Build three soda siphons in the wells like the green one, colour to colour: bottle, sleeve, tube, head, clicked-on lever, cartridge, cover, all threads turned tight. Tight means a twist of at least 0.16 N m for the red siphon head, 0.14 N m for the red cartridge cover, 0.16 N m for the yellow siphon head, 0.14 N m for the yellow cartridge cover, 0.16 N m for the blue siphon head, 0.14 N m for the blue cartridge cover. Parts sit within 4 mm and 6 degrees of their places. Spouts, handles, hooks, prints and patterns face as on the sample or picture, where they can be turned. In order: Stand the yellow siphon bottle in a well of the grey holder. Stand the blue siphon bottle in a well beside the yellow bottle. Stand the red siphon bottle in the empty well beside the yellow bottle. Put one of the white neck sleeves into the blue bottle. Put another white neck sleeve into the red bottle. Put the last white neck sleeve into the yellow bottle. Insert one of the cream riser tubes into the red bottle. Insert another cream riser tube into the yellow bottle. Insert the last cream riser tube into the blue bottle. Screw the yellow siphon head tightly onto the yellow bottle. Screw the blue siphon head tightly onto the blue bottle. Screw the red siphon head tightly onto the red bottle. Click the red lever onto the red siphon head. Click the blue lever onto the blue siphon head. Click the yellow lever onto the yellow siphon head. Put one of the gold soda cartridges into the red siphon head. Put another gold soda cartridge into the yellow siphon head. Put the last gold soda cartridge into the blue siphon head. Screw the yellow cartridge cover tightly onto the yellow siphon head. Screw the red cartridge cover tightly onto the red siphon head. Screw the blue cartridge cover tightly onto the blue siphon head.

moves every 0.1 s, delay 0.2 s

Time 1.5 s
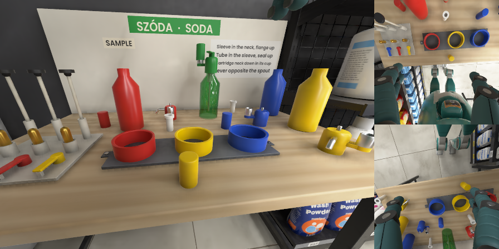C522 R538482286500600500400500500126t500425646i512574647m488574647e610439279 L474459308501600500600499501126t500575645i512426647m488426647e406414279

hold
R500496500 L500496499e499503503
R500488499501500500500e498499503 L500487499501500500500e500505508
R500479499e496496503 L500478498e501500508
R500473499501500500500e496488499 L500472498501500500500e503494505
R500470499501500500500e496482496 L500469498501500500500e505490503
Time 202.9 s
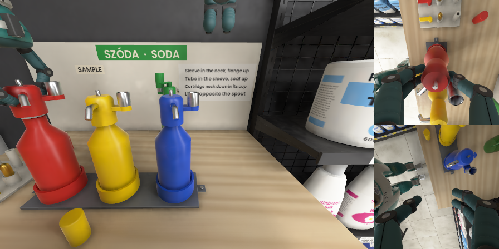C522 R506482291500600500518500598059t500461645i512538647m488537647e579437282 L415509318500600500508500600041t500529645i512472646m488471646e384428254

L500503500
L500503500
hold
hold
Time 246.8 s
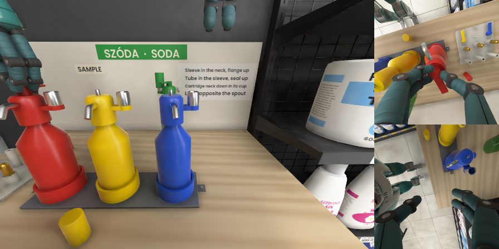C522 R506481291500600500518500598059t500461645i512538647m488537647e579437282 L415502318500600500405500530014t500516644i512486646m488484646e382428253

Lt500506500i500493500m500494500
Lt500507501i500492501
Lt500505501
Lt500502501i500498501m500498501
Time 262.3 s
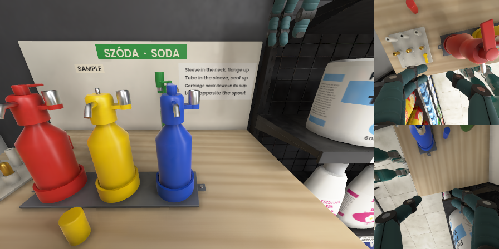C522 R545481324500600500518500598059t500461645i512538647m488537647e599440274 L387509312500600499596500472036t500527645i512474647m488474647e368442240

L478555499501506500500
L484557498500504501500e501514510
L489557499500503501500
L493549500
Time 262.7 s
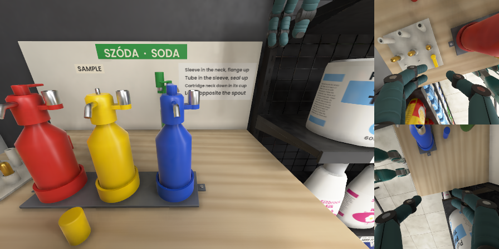C522 R545481324500600500518500598059t500461645i512538647m488537647e599440274 L377533311500600499593500463036t500527645i512474647m488474647e367449241

L496541499
L499525500
L500512500
L500504500
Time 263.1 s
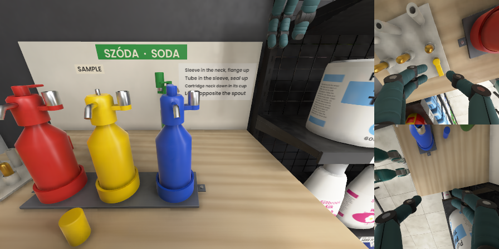C522 R545481324500600500518500598059t500461645i512538647m488537647e599440274 L375550311500600500592500462036t500527645i512474647m488474647e368456246

hold
hold
L501510501
L502521502
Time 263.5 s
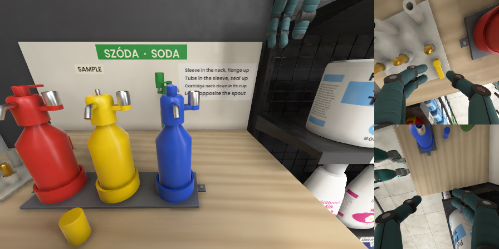C522 R545481324500600500518500598059t500461645i512538647m488537647e599441274 L375551311500600500592500462036t500527645i512474647m488474647e368456246

L502528502500501500500
L501527501t500496500i500504500m500505500
L501519501t500488500i500512500m500512500
L500509500t500488500i500512500m500512500
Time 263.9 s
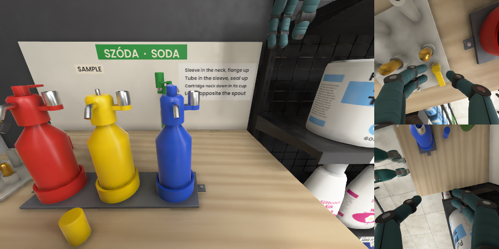C522 R545481324500600500518500598059t500461645i512538647m488537647e599441274 L375561312500600500592500461035t500527645i512475647m488475647e369462250

L500502500t500498500i500501500m500502500
Lt500493498i500505498m500506498
Lt500489496i500508497m500509497
Lt500490497i500508498
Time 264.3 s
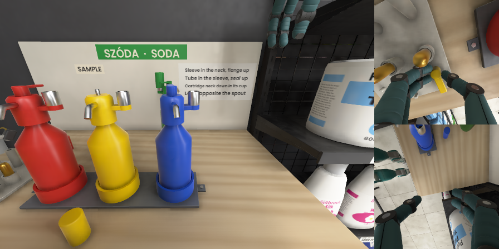C522 R545481324500600500518500598059t500461645i512538647m488537647e599440274 L375564312500600500592500461017t500518645i512483646m488484647e370463250

Lt500494498i500505499m500507498
Lt500492497i500506498m500508497
Lt500490496i500507498m500509497
hold
Li500508498m500510497
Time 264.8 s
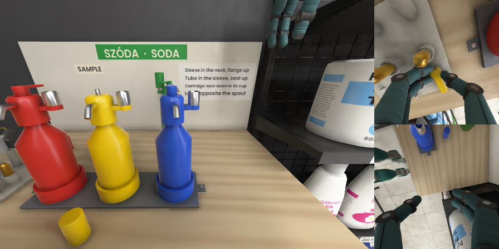C522 R545481324500600500518500598059t500461645i512538647m488537647e599441274 L375564312500600500592500461012t500515645i512486646m488485646e370463250

Lt500489496
L500498500
L500490500
L500480500
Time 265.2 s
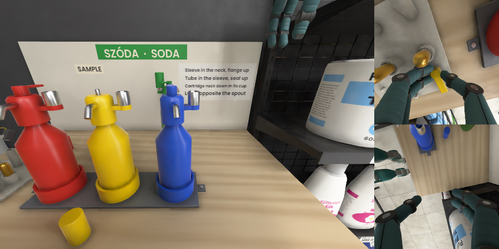C522 R545481324500600500518500598059t500461645i512538647m488537647e599441274 L375563312500600500592500461012t500515645i512486646m488486647e370463250

L501468500500499499500e497482492
L501458500500498500500
L503453501500497500500
L505451501500495500500
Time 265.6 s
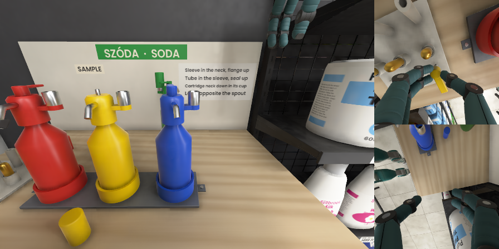C522 R545481324500600500518500598059t500461645i512538647m488537647e599440274 L375550312500600500593500463012t500515645i512486646m488486647e368456246

L507451501499492500500
L509450502499489500500
L512452502500485500500t500488495i500509496m500511496
L515453502500480500500
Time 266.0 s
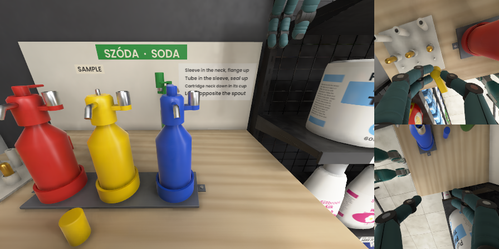C522 R545481324500600500518500598059t500461645i512538647m488537647e599441274 L378529312500600500596500473012t500515645i512486646m488486647e367448242

L520454503500475500500i500510496m500512495e505483501
L524456504500471500500
L529459504500465500500
L532463504500460500500t500487495m500511496
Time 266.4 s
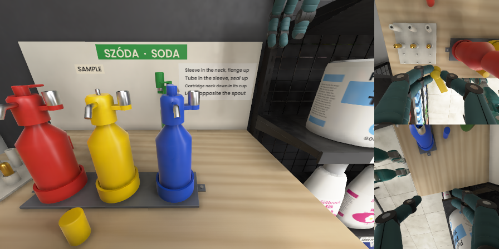C522 R545481324500600500518500598059t500461645i512538647m488537647e599440274 L386509313500600501600500508012t500515645i512486646m488486646e369441241

L534470505499457500500t500486494i500510496m500512495
L535477505499456500500
L535482506500455500500e513488514
L536485505500455500500e514488514
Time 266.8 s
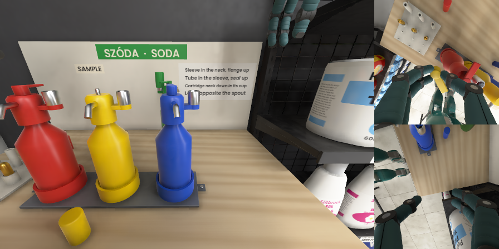C522 R545481324500600500518500598059t500461645i512538647m488537647e599440274 L401496315500600500577500564011t500515645i512486646m488486646e373437246

L536489505500455500500e515489515
L536492505500455500500e515490514
L535494505500455500500e516491515
L535494505500455500500e517490514
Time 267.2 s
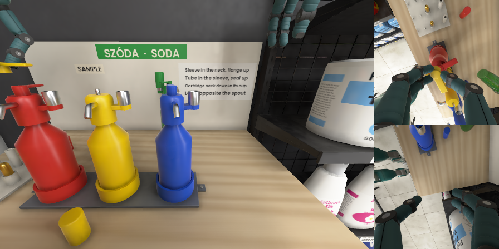C522 R545481324500600500518500598059t500461645i512538647m488537647e599441274 L416491317500600500521500598011t500515645i512486646m488486646e379432252

L535496505500455500500
L536495505500455500500
L536497505500455500500
L535498505500455500500
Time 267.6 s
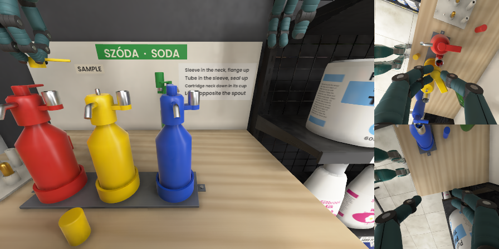C522 R545481324500600500518500598059t500461645i512538647m488537647e599440274 L431488319500600500457500590011t500515645i512486646m488486646e387428259

L535499505501455500500e525488513
L534502504501456500500
L529506503500464500500
L521512503499473500500
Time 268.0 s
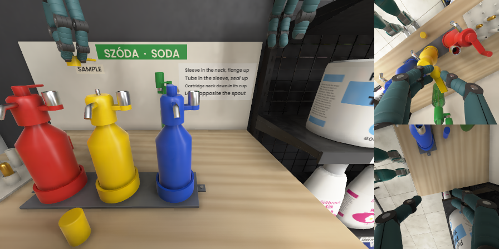C522 R545481324500600500518500598059t500461645i512538647m488537647e598440274 L447488321500600501411500545011t500515645i512486646m488486646e398424264

L511509502500485500500
L503505500501494500500
L500501500
hold
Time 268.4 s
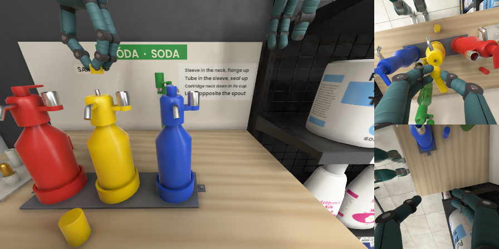C522 R545482324500600500518500598059t500461645i512538647m488537647e598441274 L453492322500600500402500520011t500515645i512486646m488486646e402424267

hold
hold
L500507495500504500500
L500514491500508500500
L500517491499508500500
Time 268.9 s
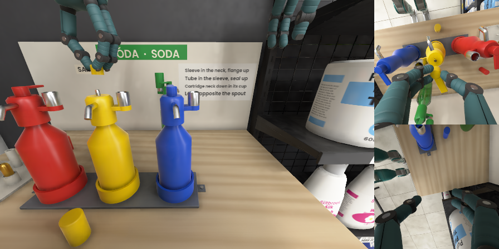C522 R545482324500600500518500598059t500461645i512538647m488537647e598441274 L453492322500600501402500521011t500515645i512486646m488486646e401424267

L500516495499505500500
L500514498500502500500
L500512499
L500508499
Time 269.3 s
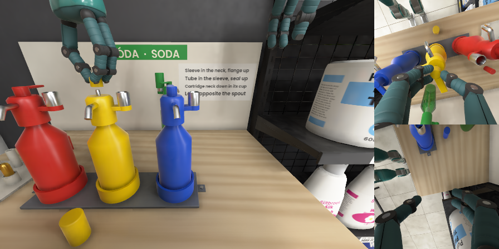C522 R545482324500600500518500598059t500461645i512538647m488537647e598441274 L453499319500600500405500530011t500515645i512486646m488486646e400427268

L500504500
hold
hold
L500505500t500482492i500513495m500514494
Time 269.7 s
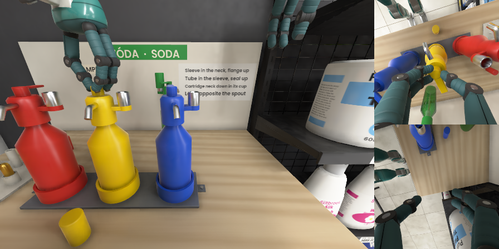C522 R545482324500600500518500598059t500461645i512538647m488537647e598441274 L452502319500600500405500530011t500515645i512486646m488486646e400427268

L500508500t500472484i500521490m500523489
L500510500t500468480i500525487m500526487
L500513500
L500513500501500500500
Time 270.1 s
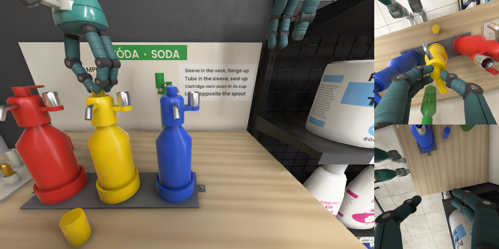C522 R545482324500600500518500598059t500461645i512538647m488537647e598441274 L453503319500600501405500530009t500514644i512487645m488487645e400428268

L500513499502500501500i500524488
L500513498503500501500
L500513499504500501500
L500513499
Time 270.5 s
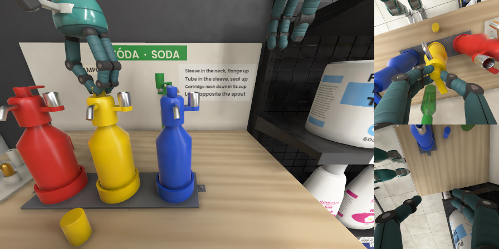C522 R545482324500600500518500598059t500461645i512538647m488537647e598441274 L453503319500600505405499530009t500514644i512488644m488488645e399428268

hold
hold
hold
L499506501497500501500
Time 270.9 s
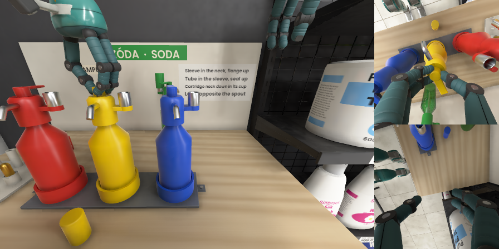C522 R545482324500600500518500598059t500461645i512538647m488537647e598441274 L453504319500600507405498530009t500514643i512488644m488488645e398427267

L498501501494500500500
L499497501495500500500
L500493501498500500500
L500492500t500471483i500522490m500522489
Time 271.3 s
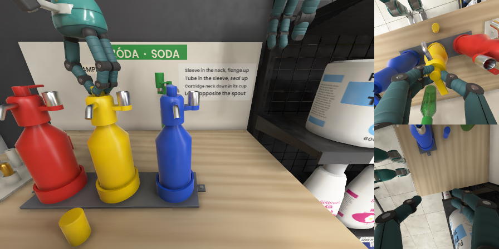C522 R545482324500600500518500598059t500461645i512538647m488537647e599441274 L452503318501600501405500530008t500514643i512488644m488489645e399428268

Lt500470483m500523489
L500497500t500469481i500524489m500524488
hold
hold
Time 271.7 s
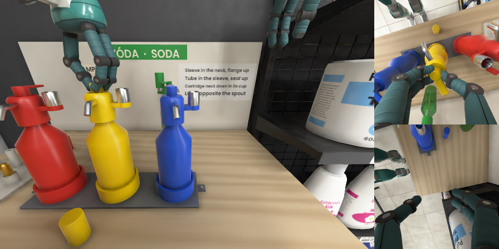C522 R545481324500600500518500598059t500461645i512538647m488537647e599440274 L452502319501600501405500530008t500514644i512488645m488489645e399428268

hold
L500502499t500476487i500518492m500518492e504497501
L500505500t500491497i500507498m500507498
L501504500t500501500i500499500m500499500
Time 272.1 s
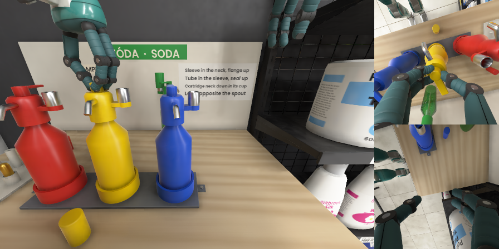C522 R545481324500600500518500598059t500461645i512538647m488537647e599440274 L452502319501600501405500530009t500514644i512488645m488488645e399427268

Lt500502500i500498500m500498500
Lt500502499i500497499m500497499
Lt500502499i500497499m500497499
L500501500499500500500t500505500i500493500m500492500
